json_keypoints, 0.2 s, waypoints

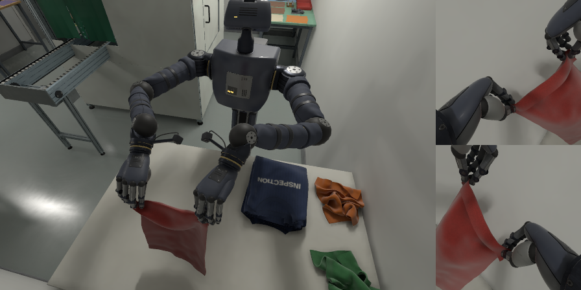R 783 -88 1215, 50 3 -87, 79 39 47, 2, tips 17 38 124, 22 55 127, 5 56 126, -13 47 122, -28 49 109. L 771 109 1255, 50 3 -87, -83 29 -47, 0, tips 16 -38 125, 22 -53 126, 7 -50 126, -12 -47 122, -27 -49 109. Base. Camera 955 220 1767, -61 -24 -75, -36 93 -1
{"right": {"points": [723.0, -91.6, 1319.0, 774.1, -92.2, 1209.9, 791.7, -83.5, 1220.3], "thumb": [16.9, 38.3, 124.3], "index": [22.4, 54.9, 126.8], "middle": [5.0, 56.2, 126.2], "ring": [-12.7, 46.8, 121.8], "little": [-27.7, 49.1, 109.2]}, "left": {"points": [711.2, 105.3, 1359.0, 762.7, 112.2, 1250.4, 779.4, 106.4, 1259.8], "thumb": [16.4, -38.3, 125.3], "index": [21.7, -52.7, 126.3], "middle": [7.0, -50.0, 126.0], "ring": [-12.1, -46.6, 121.9], "little": [-27.1, -48.8, 109.2]}, "base": [0.0, 0.0, 0.000]}

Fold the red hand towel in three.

{"right": {"points": [737.4, -126.1, 1296.7, 789.3, -122.6, 1188.1, 804.5, -113.7, 1197.5], "thumb": [19.4, 72.0, 107.2], "index": [19.6, 32.7, 116.4], "middle": [5.0, 44.3, 120.3], "ring": [-12.7, 47.6, 121.7], "little": [-27.6, 49.7, 109.1]}, "left": {"points": [710.6, 69.7, 1347.8, 761.4, 80.1, 1239.1, 778.5, 75.5, 1248.5], "thumb": [19.6, -75.6, 106.0], "index": [19.2, -31.4, 116.1], "middle": [5.0, -39.1, 119.7], "ring": [-12.1, -47.3, 121.8], "little": [-27.5, -49.5, 109.2]}}
